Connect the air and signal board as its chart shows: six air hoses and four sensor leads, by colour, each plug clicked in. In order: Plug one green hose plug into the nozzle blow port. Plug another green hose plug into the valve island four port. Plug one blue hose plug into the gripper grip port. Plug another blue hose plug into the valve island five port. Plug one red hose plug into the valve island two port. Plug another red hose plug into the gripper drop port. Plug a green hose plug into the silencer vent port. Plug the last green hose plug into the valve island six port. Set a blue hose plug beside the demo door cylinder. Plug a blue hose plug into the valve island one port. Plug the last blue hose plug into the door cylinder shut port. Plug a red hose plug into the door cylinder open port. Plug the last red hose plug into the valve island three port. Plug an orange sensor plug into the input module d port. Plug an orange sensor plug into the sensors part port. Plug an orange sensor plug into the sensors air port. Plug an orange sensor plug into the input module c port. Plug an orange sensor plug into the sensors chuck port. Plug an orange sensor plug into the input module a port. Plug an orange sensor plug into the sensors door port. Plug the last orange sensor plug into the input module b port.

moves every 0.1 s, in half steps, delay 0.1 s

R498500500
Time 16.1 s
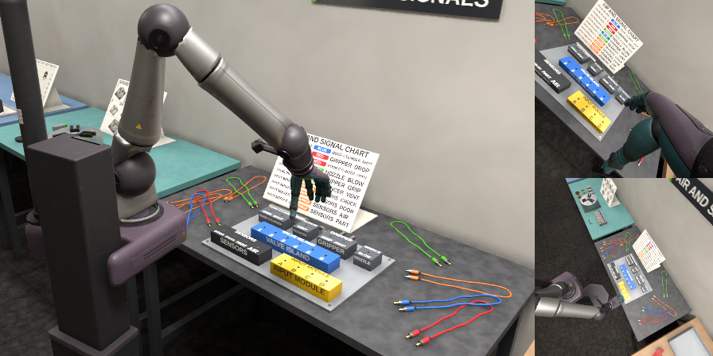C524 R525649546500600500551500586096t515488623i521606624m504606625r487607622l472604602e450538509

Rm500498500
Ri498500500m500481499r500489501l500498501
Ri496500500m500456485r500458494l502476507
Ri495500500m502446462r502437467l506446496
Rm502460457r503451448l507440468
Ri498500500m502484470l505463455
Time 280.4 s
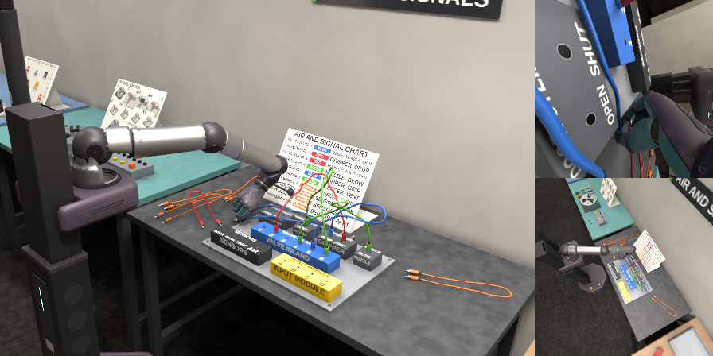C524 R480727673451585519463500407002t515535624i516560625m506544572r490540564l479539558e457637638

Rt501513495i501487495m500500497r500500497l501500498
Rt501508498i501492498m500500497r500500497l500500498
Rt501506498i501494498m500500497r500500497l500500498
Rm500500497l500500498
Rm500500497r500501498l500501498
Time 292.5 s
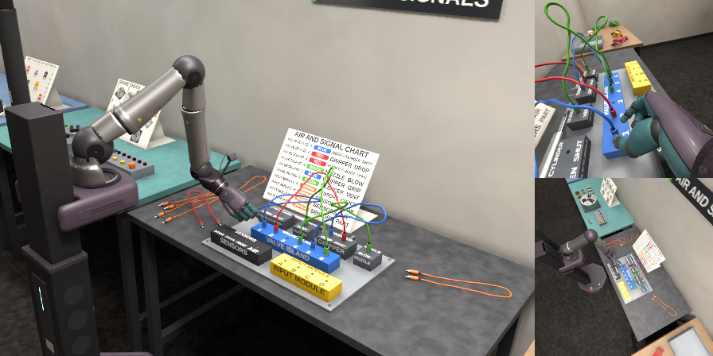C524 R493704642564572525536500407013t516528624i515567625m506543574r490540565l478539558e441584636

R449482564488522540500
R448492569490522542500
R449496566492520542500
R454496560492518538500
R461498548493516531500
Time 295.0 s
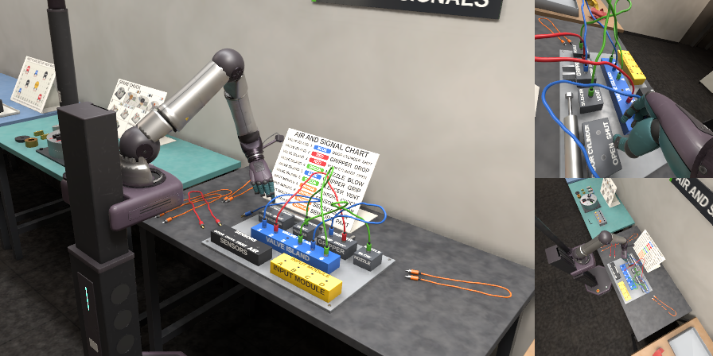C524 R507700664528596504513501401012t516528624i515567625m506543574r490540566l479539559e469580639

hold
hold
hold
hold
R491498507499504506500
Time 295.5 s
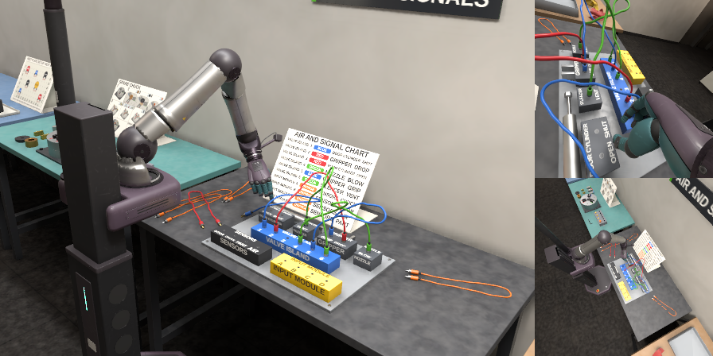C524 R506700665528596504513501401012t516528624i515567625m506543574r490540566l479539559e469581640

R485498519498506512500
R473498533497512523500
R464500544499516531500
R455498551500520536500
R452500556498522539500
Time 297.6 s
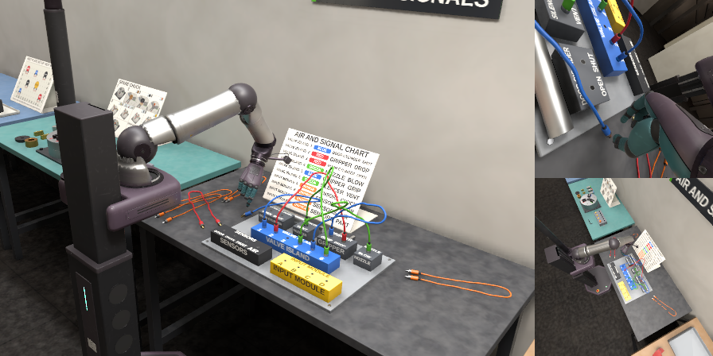C524 R487715686475597504484500401012t516528624i515567625m506543574r490540566l479539559e481608648

R504540497503500522500t500501500i501497500m500501500r500501500l500499500
R504546497506500523500t501506499i501493499m500500499r500500498l500500499
R502544498505500517500t500501500i500501500m500500501r500500501l500500501
R500536498t500498501i499504501r500500501
R498526498501498504500t499496501m500500501
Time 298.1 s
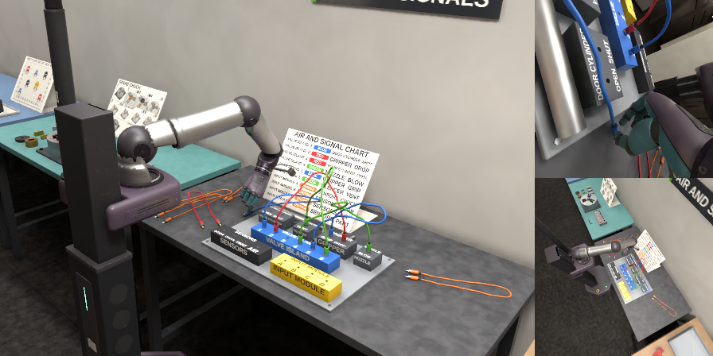C524 R488723686462592506484500401004t516532623i516560624m506544573r490540566l478539559e484618647

R498518498
hold
R500504498
hold
Rt500505500i500494500
hold
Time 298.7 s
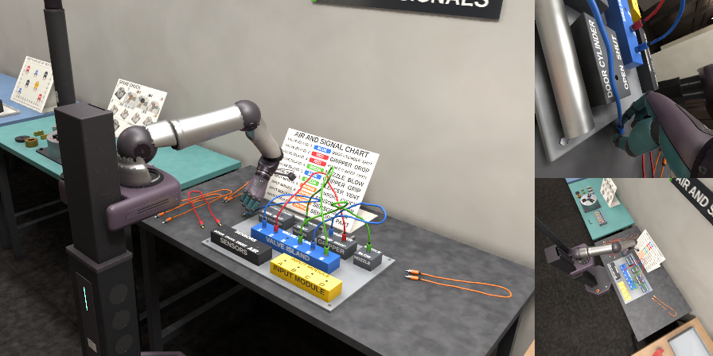C524 R487726686461592506485500401010t515529624i515565626m506544574r490540566l478539560e484622648

Ri501494500
hold
Rt500505499i501493498m500500499r500500499l501500499
Rt501512496i502487495m500500497r500500497l501500497
Rt502517494i503483493
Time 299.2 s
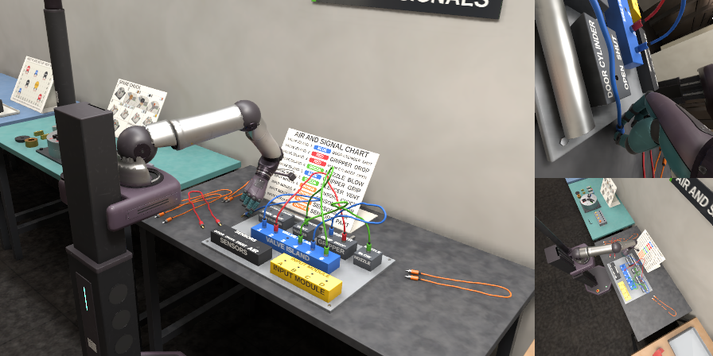C524 R487726686461592506485500401004t515532624i516559626m506544574r490540566l479539560e484622648

Rm500500497r500500497l501500497
Rt502517494m500500497r500500497l501500497
Ri502484494m500500497r500500497
Rm500500497r500500497l500500498
Rm500500497r500500497l500500498
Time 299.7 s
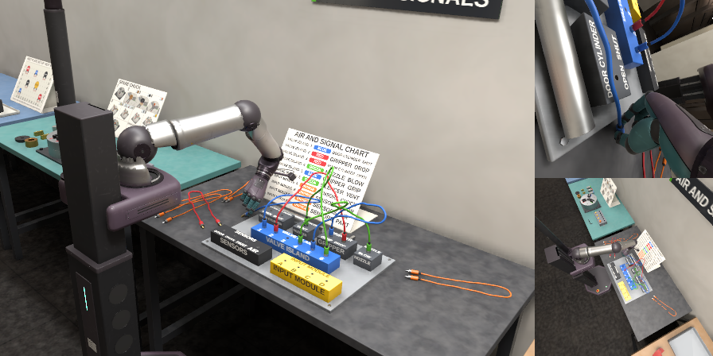C524 R487726686461592506485500401002t515534624i517558625m506544569r490540561l479539555e484622648

hold
Rm500500497r500501498l500501498
R498488500t503521492i504478491m500500497
R498470498t503523491i504477490l500501499
R502442498m500501498r499501499l500501499
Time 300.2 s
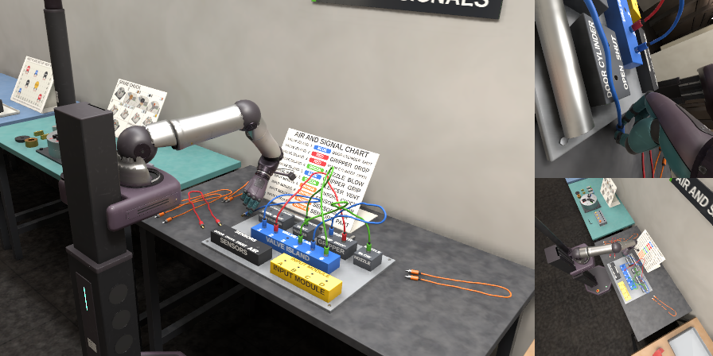C524 R487726686461592506485500401002t515534624i516558625m507544564r490541558l479540552e484621648

R507412493
R516390487
R525378480500498500500r500501499l500501500
R535374474500496500500e489422467
R542374469500496500500e485424468
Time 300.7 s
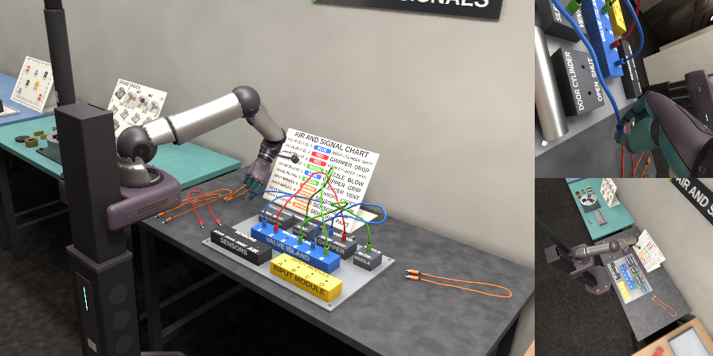C524 R491706684461592506485500401002t515534624i516558625m507545563r490542556l478542551e483609643

R553388464500494500500
R569414451500492500500
R584444441500490498500
R597470435499490496500
R588488438498490486500
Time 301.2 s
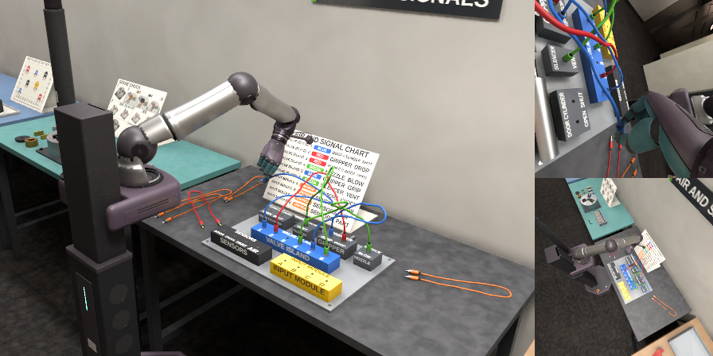C524 R504687675461592504491501400002t515534624i516558625m507545563r490542556l478542551e482597636

R563496452498494472500
R534496471498496460500
R515496481497498454500
R504496489497498452500
R497498494497498454500
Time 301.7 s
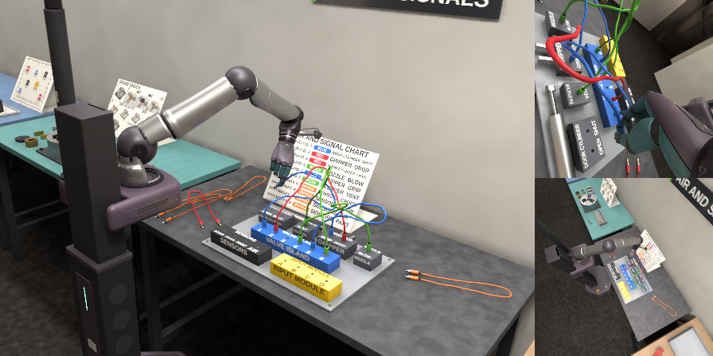C524 R516686666483599501495500400002t515534624i516558625m507545563r490542556l478542551e480592631

R494498499499498454500
R492498499499498454500
R490498500499498454500
R490498500499500454500
R490500500499500454500
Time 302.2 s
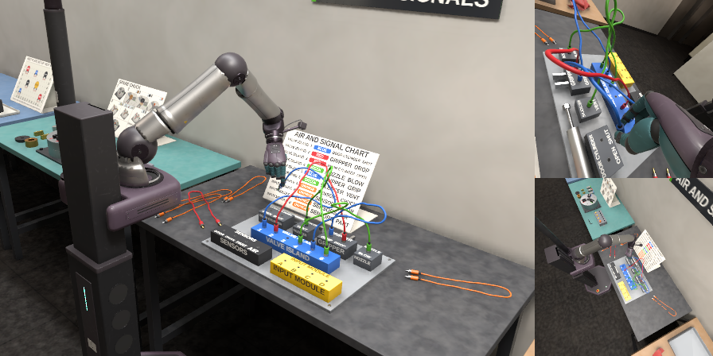C524 R516686666517599500496500400002t515534624i516558625m507545563r490542556l478542551e473582633

R492500499499500454500
R492502499499498454500
R492504499499498454500
R491514497499498454500
R491530497499500454500
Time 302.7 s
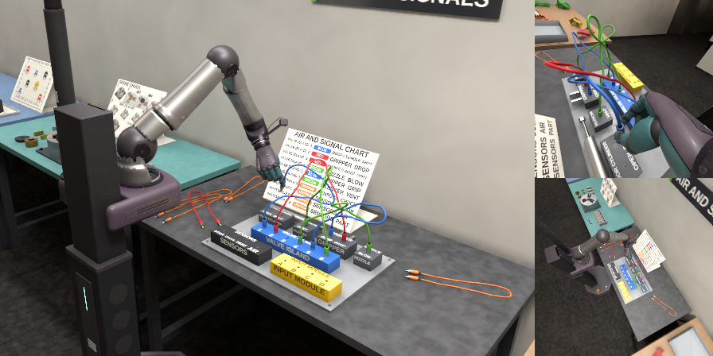C524 R516686666549587499497500400002t515534624i516558625m507545563r490542556l478542551e467578639

R493552497500500460500
R496576499499500468500
R498586498499500480500
R498584498
R498568498
